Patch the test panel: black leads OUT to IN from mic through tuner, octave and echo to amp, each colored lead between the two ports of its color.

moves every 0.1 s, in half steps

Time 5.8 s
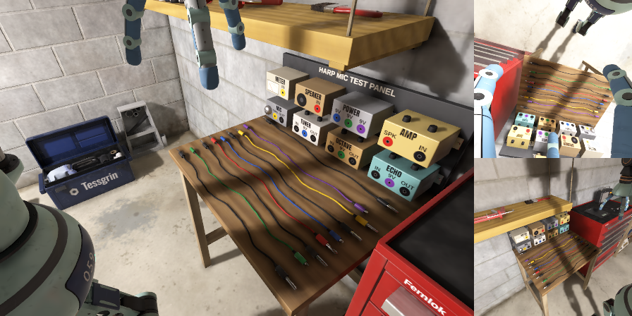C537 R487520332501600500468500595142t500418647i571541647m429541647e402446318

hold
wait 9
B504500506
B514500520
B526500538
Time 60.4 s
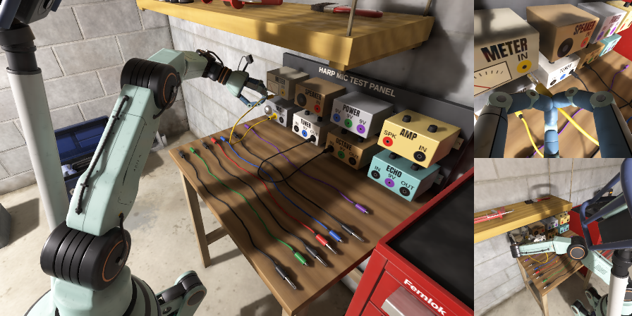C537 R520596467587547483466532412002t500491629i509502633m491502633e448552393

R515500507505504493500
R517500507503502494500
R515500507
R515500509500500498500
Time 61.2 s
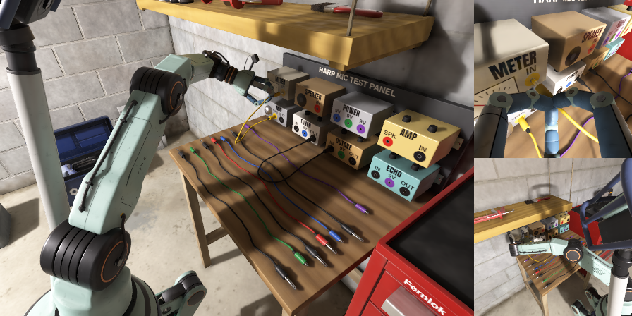C537 R526596471588544483465535413001t500492630i509502633m491502633e450558397

R518500512t500501500i490497493m510497493
R518502510t500502499i489496492m512496492
R522502510t500503499i488495492m513495491
R526502513t500502499i488494492
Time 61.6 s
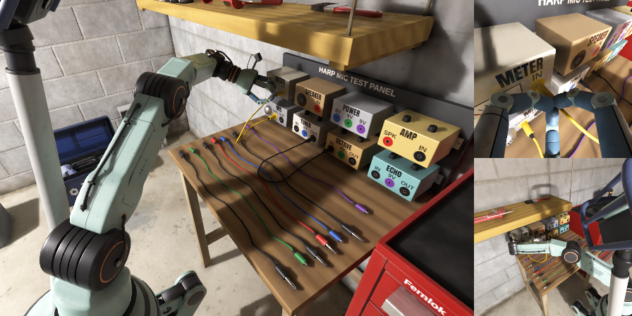C537 R529596473588544483465536413001t500493629i509504633m491504634e451562399

R522502512
R517502507
hold
hold
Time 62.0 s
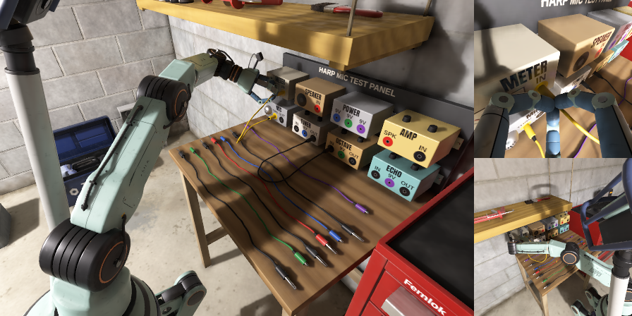C537 R530595473588544483465536413002t500493629i509505633m491505634e451564401

R508504500
R503504496
R499502494t500498500i493496494m508496494
R495502493t500493503i501502498m499502498
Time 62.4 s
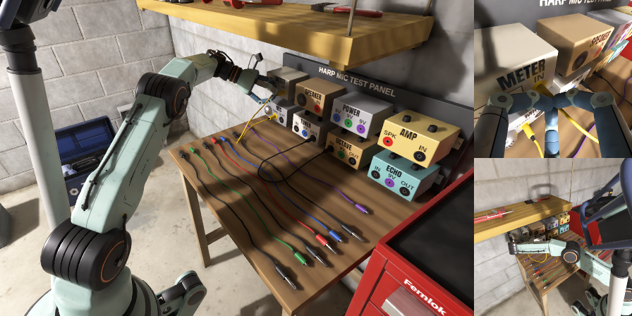C537 R530596473588544483466536413002t500491629i509502633m491502633e451562400

R493502493t500490503i507506499m493507499
R493500495t500490503i508508500m492508500
R492498498t500491502i508508501
R492496500i506504501m495503501
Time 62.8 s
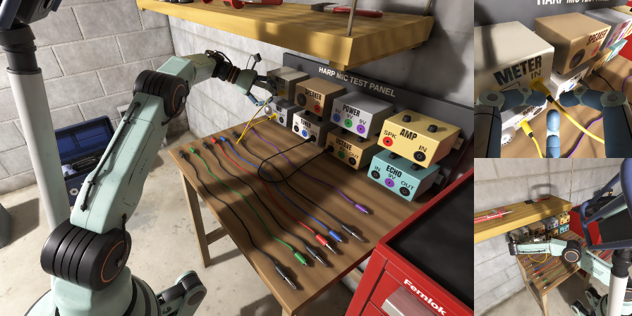C537 R528596472588544483466536413022t500480633i516510632m484509633e451560399

R484494499t500496500i505502500m495503500
R476490499t500496500i504502500m495503500
R462486495t500488502i513507505m486508505
R453484489t500484510i520512514m480512514
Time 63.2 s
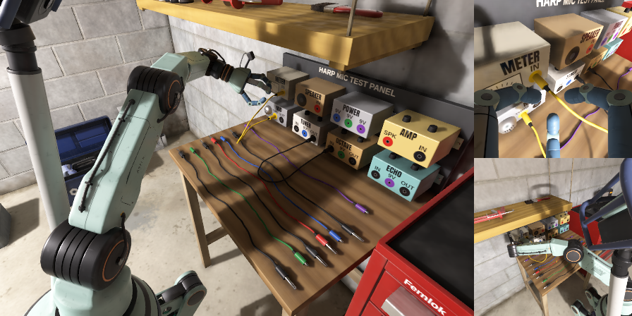C537 R521593471588544483466536413041t500472634i525514635m475515636e448557397

R447482480502502500500t500481513i517510513m483510513
R445482469504504503500
R460480454509508504500
R481480439517514505500
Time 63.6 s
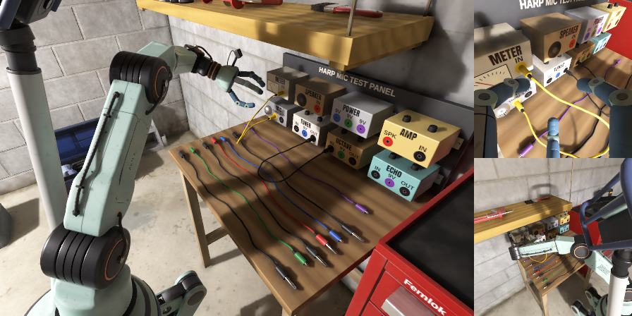C537 R511589463587547483462540417073t500456647i539523646m461523647e445547390

R511482425531524508500
R534484411540534512500t500498500
R550490402542542512500
R558502401542544512500t500505496i494496493m505497495
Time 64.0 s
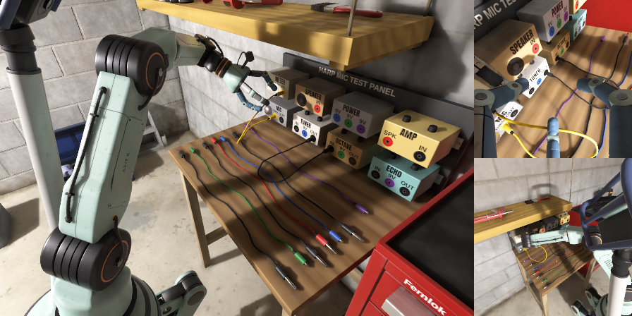C537 R519587443577559477439557445074t500455646i539523646m461523647e448536376

R563518406539542510500t500510491i488493486m510494487
R565530409535542507500t500513487m511494487
R564544413529540506500t500512490i490495492m510494491
R566552413527540505500t500508494i491495497m510494496
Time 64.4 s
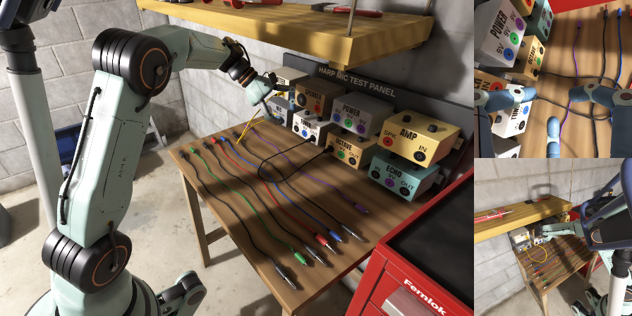C537 R533595423566570471425563482044t500470634i526515633m474515633e453532366

R566556413526540505500i490494500m509495499
R566556413526542505500t500503499i496497500m505497499
R567554417524544505500t500504500i496497500m505497500
R571552420524548503500t500506500
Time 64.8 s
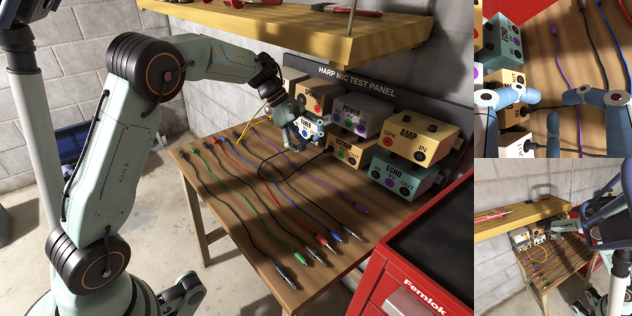C537 R548608404552578466423560520029t500475633i519510633m481511633e460533362

R574548425522556500500t500506500
R575542427522560500500
R571538438520558500500t500500499i499500499m501499499
R562530451515552499500t500501499i495498498m505497498
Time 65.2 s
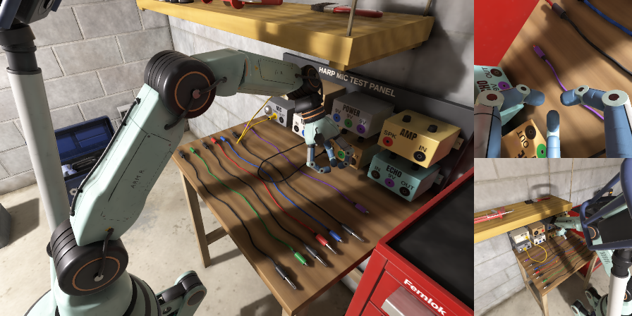C537 R563617389535584460441553560024t500479632i517510632m483510632e473541363

R545520466509538498500t500500499i498499499m502499499
R529512477504524499500t500503499i496498498m505497498
R512506488502512498500t500502501i502501501m498501501
hold
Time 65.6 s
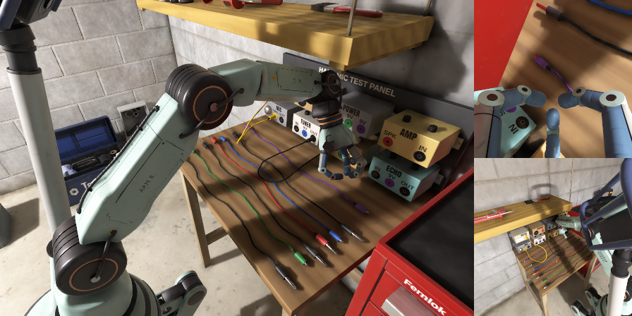C537 R569620385529586458452551571018t500481632i514508631m486508631e480548364

hold
hold
R505504487500498500500
R508510471500496500500
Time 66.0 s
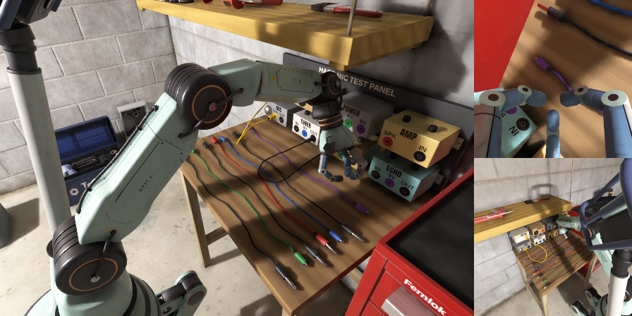C537 R569620383530586458451552570021t500481633i516509632m484509632e480547363

R512518451500494502500
R514526440500494502500
R513530445500496500500
R508532461500496500500
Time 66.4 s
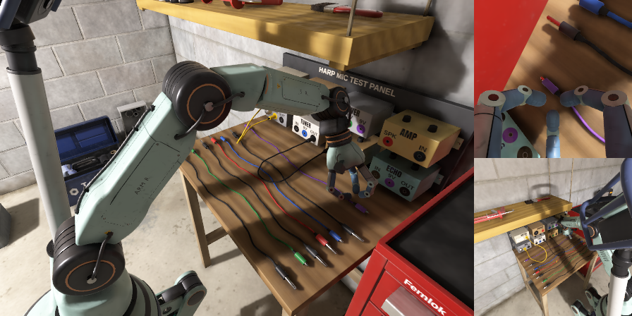C537 R572626371531586459448551569021t500481633i516509632m484509632e480545358

R504530480
R502526492
R500518498
R500508500
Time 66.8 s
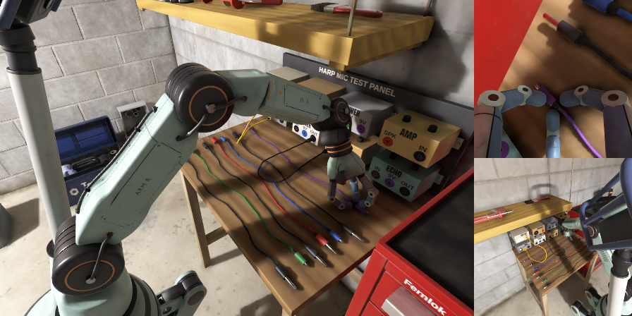C537 R572631369531586459448551568021t500481633i516509632m484509632e481546358

R500502500
R500502500
hold
Ri500500501m499501501
Rm499502501
R502502498
R505504497t500505500i496498501m504499501
R503504496i496498500
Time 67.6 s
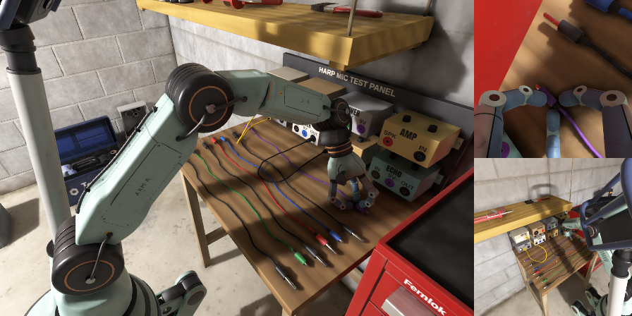C537 R573631369531586459448551568017t500483633i515508633m485508632e481546358

Rt500505500i496498500m504498500
Rt500499500i495497500m504498500
Rm505497500
Ri496497500m500499500
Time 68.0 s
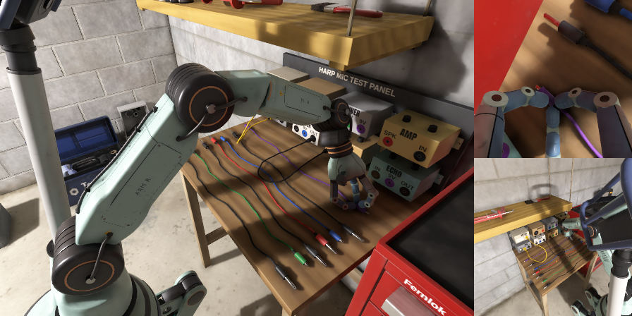C537 R573631369531586459448551568010t500484632i510505633m489506633e481546358

Ri495497500m499501500
Rt500502499i497499498m503499498
Rt500504498i496498496m506498497
hold
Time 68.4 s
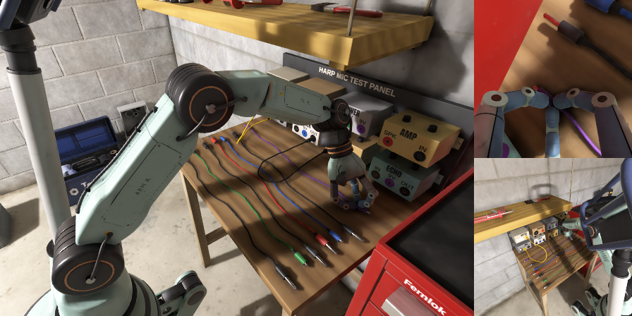C537 R573631369531586459448551568007t500486631i509504633m490505632e481546358

hold
Ri495499497m505498497
Ri494499496m506498496
Ri493498495
Ri492498494m507497495
R500496498t500503499i492496494m508496494
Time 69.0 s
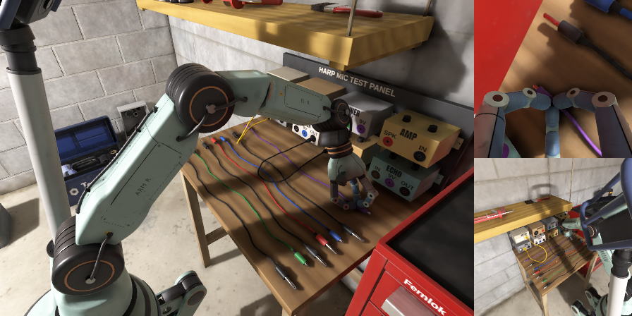C537 R573631369531586459448551568006t500487630i509504632m490504632e481546358

R500488498i491496494m509496494
R502478500t500504499i491496493
R499464494498494500500m510497494
R497452483498486500500i490497494m510497494
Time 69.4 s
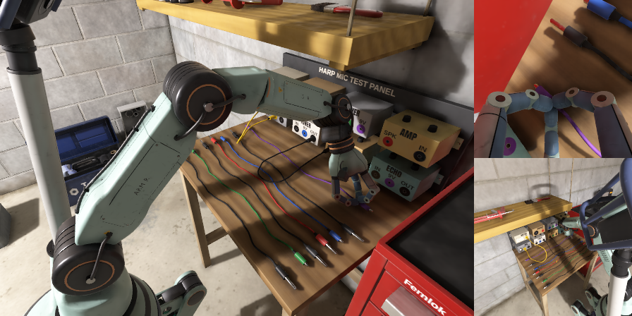C537 R573626368532586459446552567002t500491628i509502632m490503632e480544357

R492444466496476501500
R490442447493464503500t500502500
R487442432489454502500i489497493m511497493
R484442424488446500500
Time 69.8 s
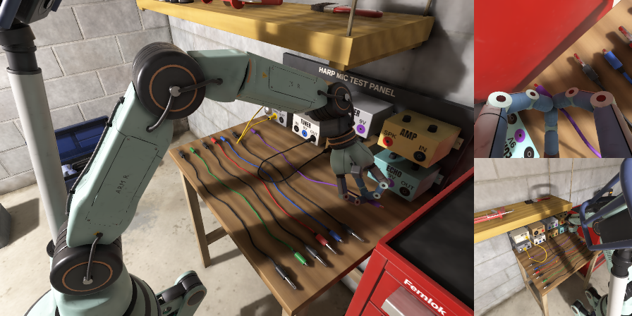C537 R571614358541584464431554548002t500491629i509502633m491502633e469533349

R483442417484442499500i489496493
R484442415480440498500t500502500
R485450428476442497500
R489462451476444497500
